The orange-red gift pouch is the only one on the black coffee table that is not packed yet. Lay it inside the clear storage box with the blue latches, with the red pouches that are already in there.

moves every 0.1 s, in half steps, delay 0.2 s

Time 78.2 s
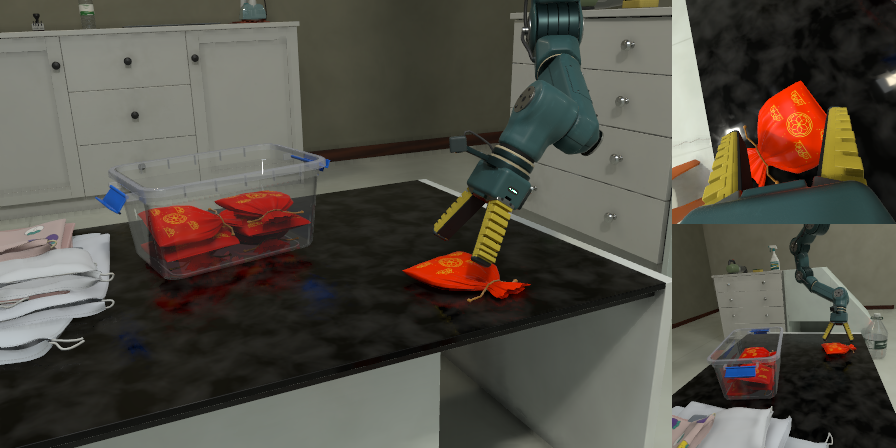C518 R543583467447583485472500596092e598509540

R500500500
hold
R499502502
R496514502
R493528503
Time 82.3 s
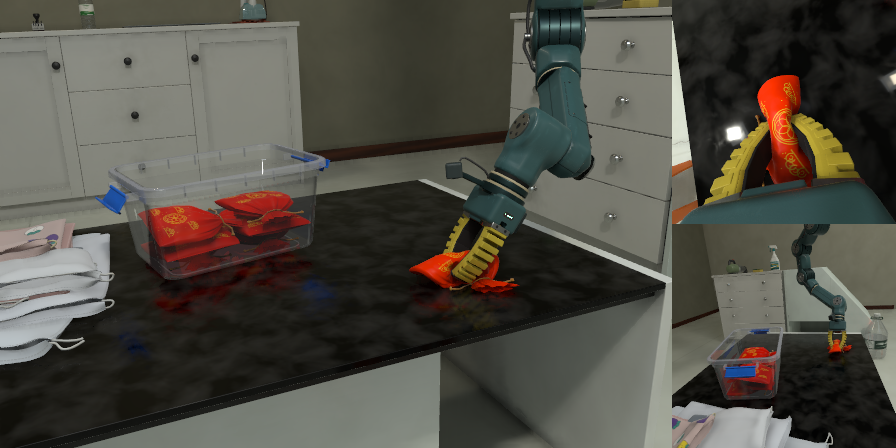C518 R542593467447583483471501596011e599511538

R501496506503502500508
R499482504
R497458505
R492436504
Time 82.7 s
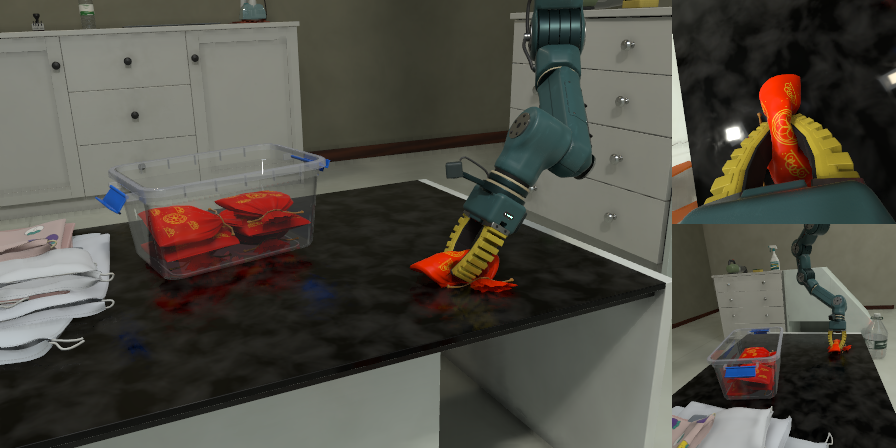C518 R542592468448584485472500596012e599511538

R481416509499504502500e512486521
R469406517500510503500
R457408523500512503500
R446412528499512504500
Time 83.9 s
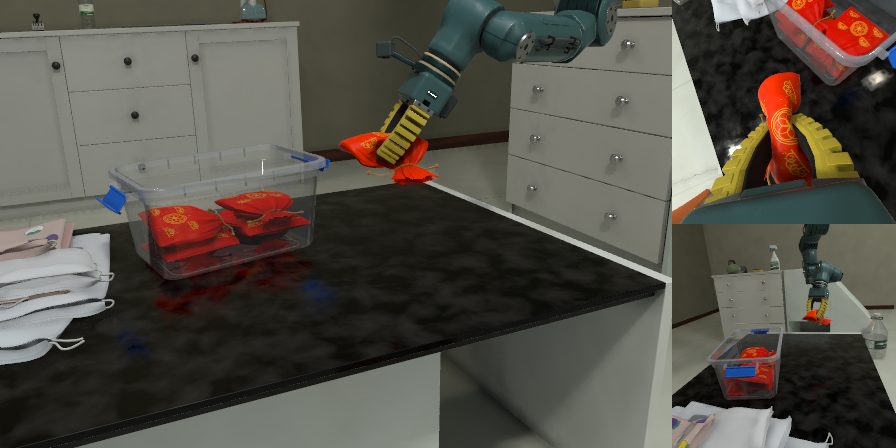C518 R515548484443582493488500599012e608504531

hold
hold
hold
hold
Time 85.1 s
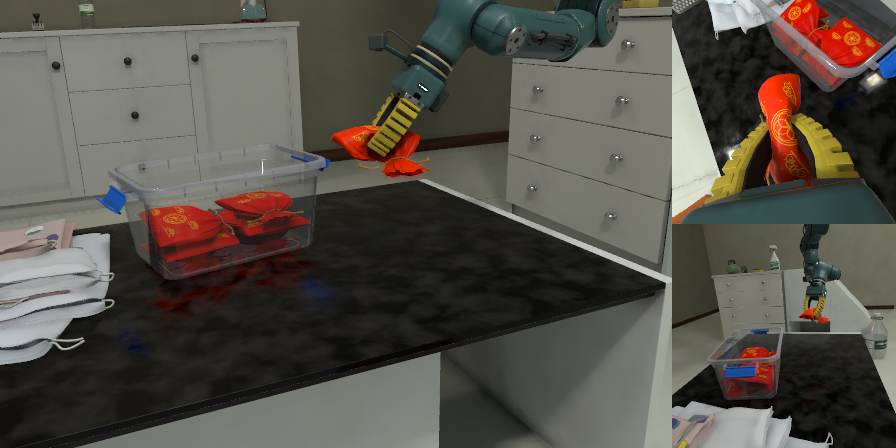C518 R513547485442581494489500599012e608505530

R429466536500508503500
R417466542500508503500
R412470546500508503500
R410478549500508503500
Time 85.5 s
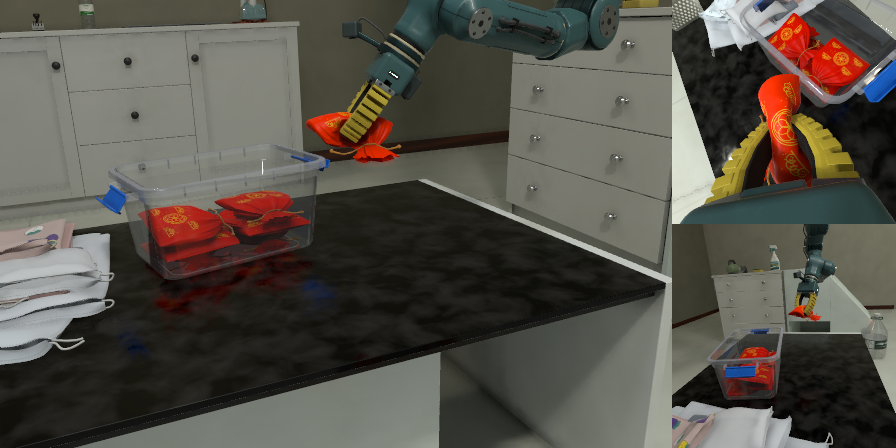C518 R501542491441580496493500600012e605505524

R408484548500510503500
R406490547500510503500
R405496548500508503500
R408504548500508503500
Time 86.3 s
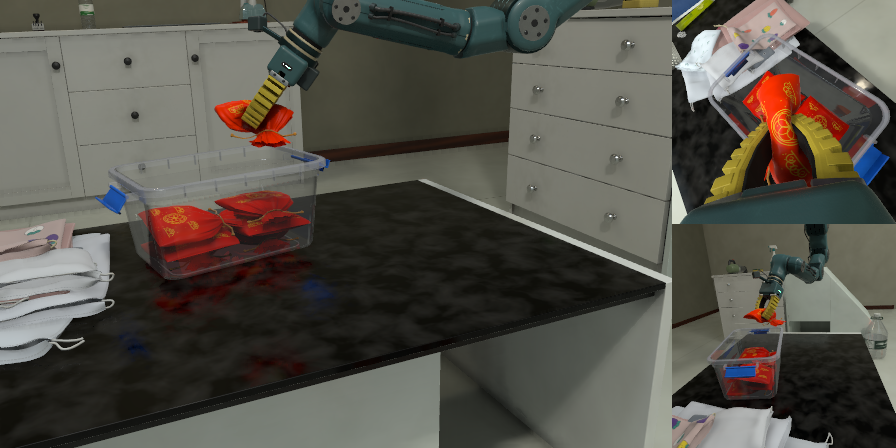C518 R461542513439579503505500600012e571505511

R481584509
R497578500
R503570500
R501560498
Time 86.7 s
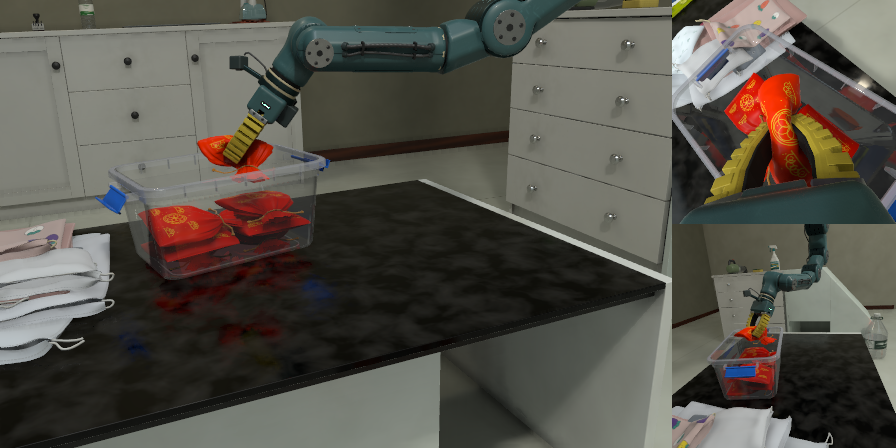C518 R455557516439579503506500600012e566506511

R501550498
R501534498
R501522498
R500510500
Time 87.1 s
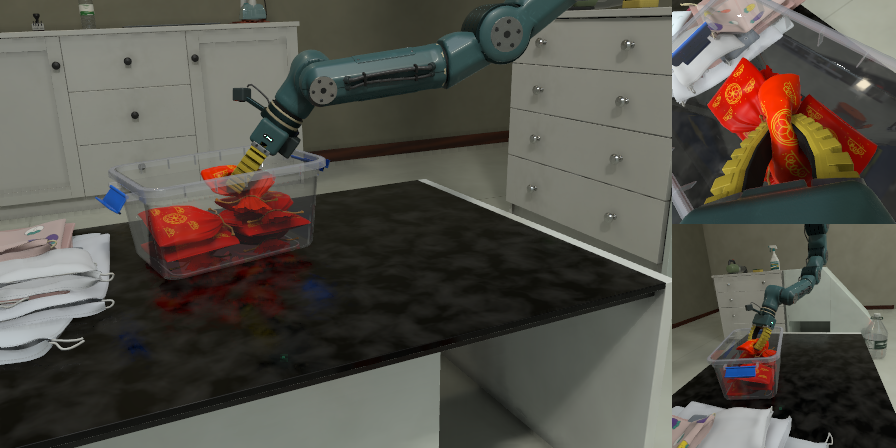C518 R456569516438579503506500600012e564509511

hold
hold
hold
hold
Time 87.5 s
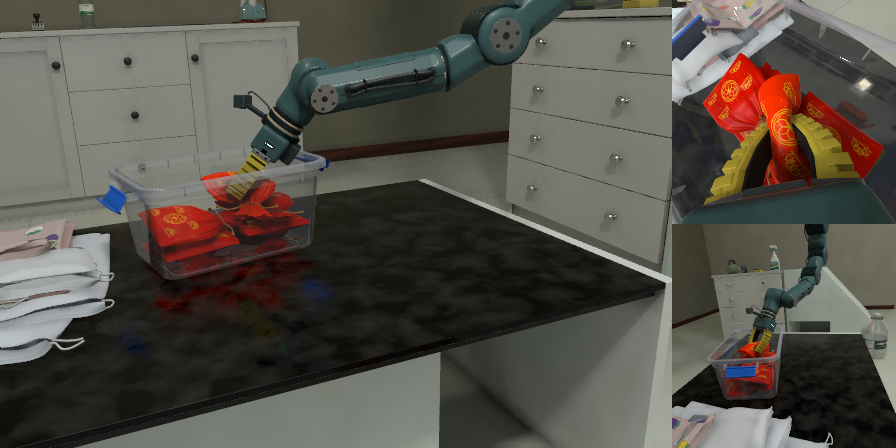C518 R455570516438578503506500600012e564509511

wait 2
R500500500500500500540
R500500500500500500540
R500500500500500500540
R500500500500500500540
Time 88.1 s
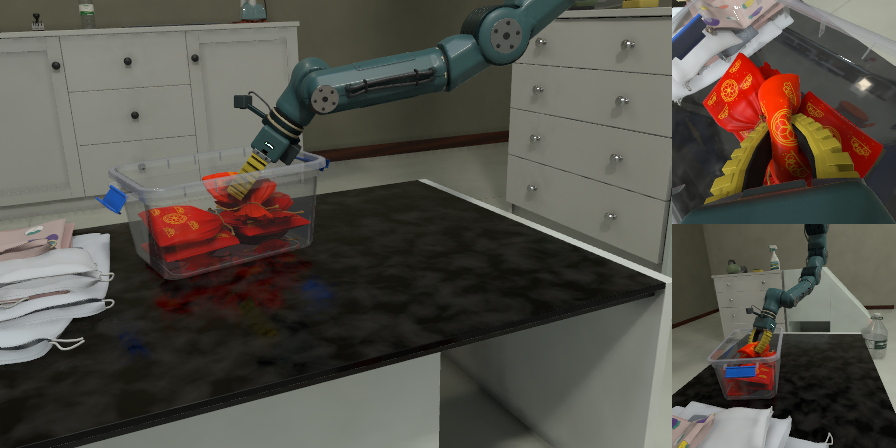C518 R456570516438578503506500600014e564509511

R500500500500500500540
R500500500500500500540
hold
hold
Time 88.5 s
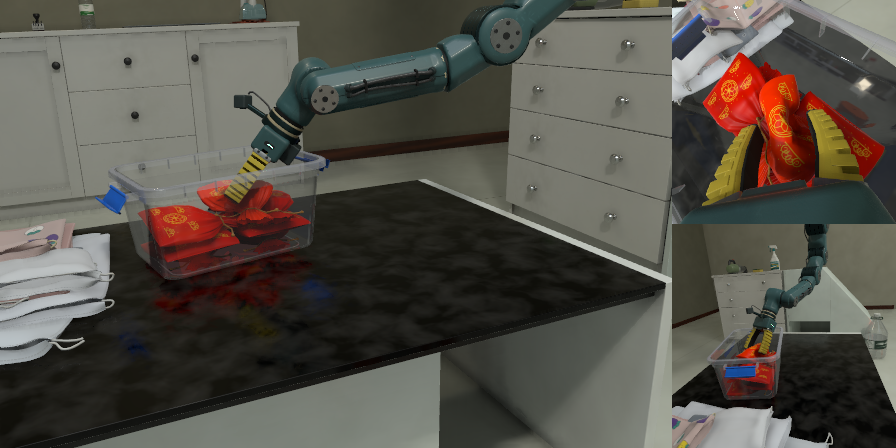C518 R456570516438578503506500600065e564509511

hold
hold
R503498500
R506492499
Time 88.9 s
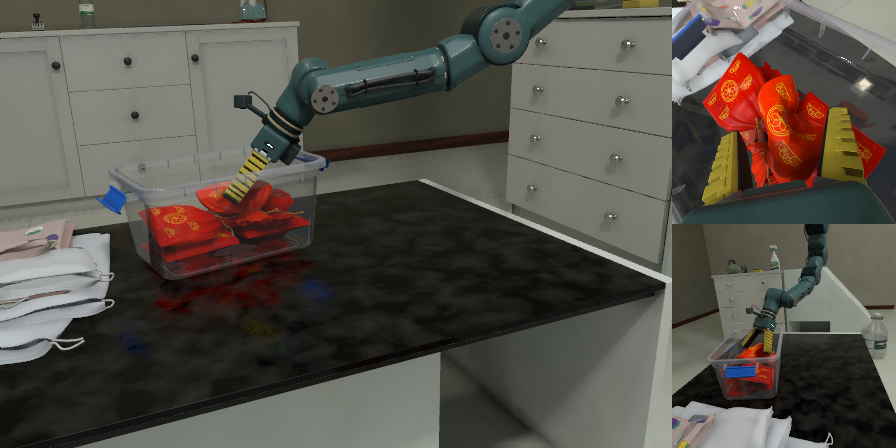C518 R455570516438578503506500600092e564509511

R513480499
R518458498
R526440498
R524418500
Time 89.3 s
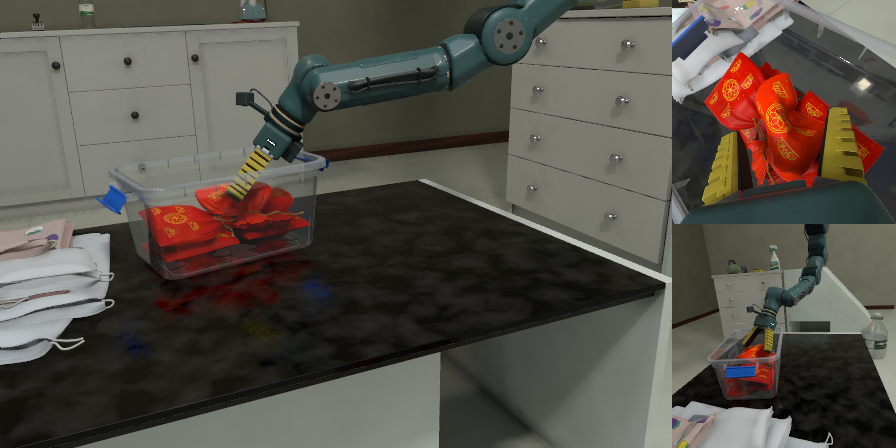C518 R457567516438578503506500600092e568509511

R520404499
R516400499
R514408498
R510430500
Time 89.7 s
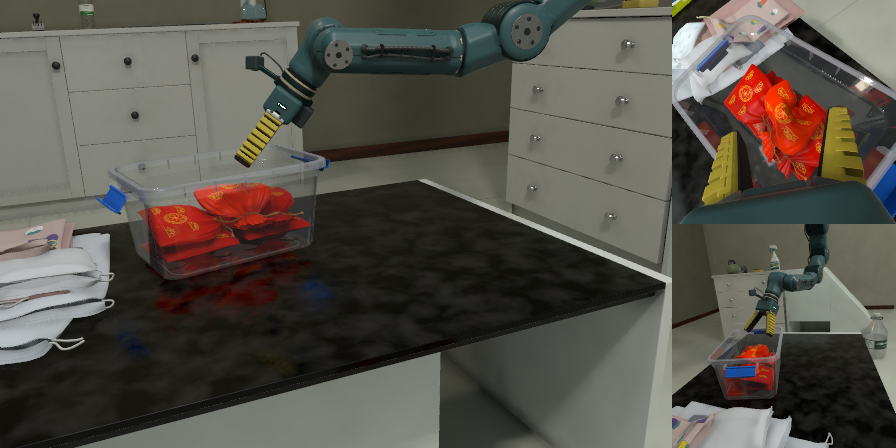C518 R462552516438578503506500600092e573507512

R507456500
R503480500
R500494500
hold
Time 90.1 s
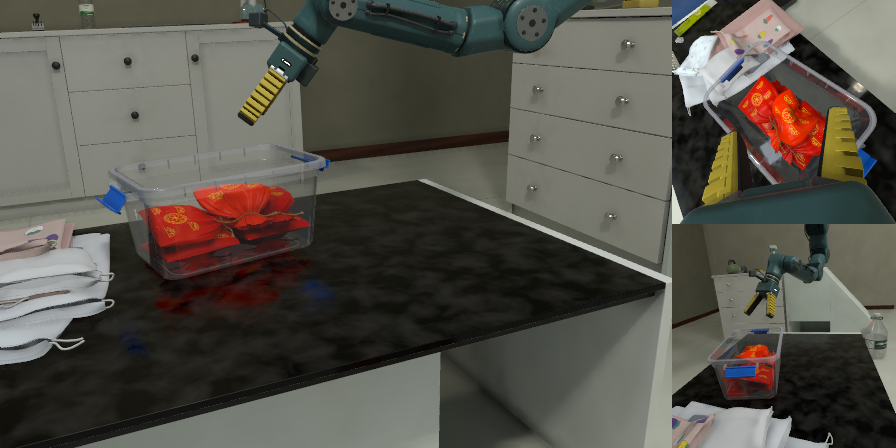C518 R465536516438578503506500600092e574504512

hold
hold
hold
hold
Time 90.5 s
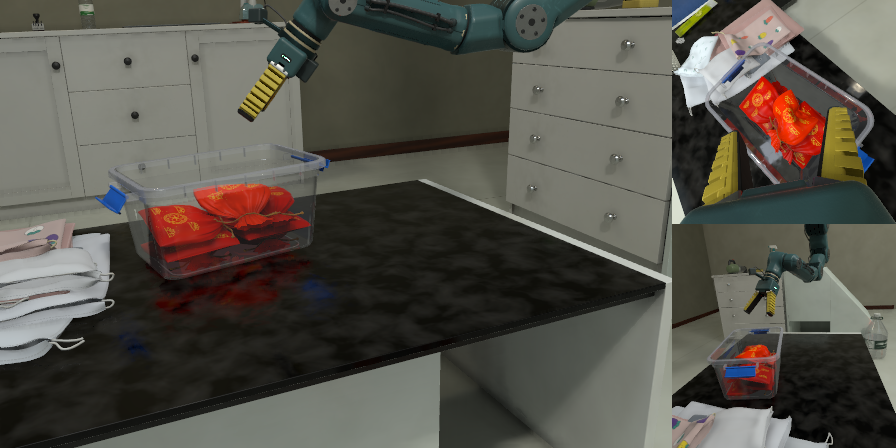C518 R464536516438578503506500600092e574504512

hold
hold
hold
hold
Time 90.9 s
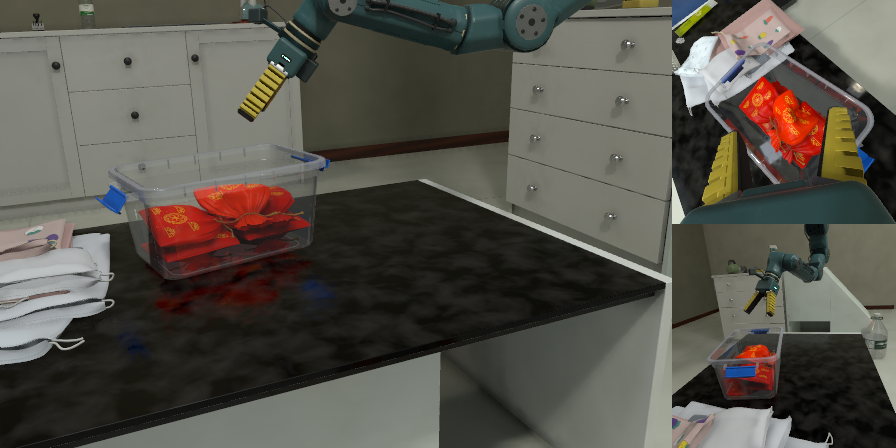C518 R464536516438578503506500600092e574504512

hold
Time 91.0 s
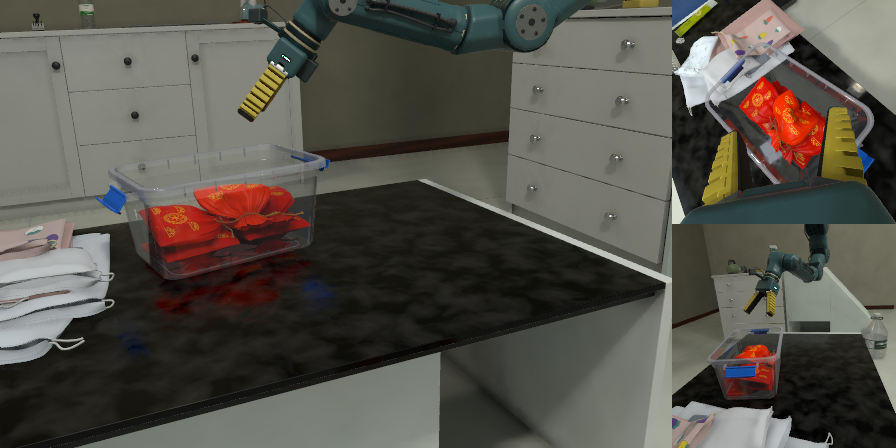C518 R465536516438578503506500600092e574504512

hold
hold
hold
hold
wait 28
done
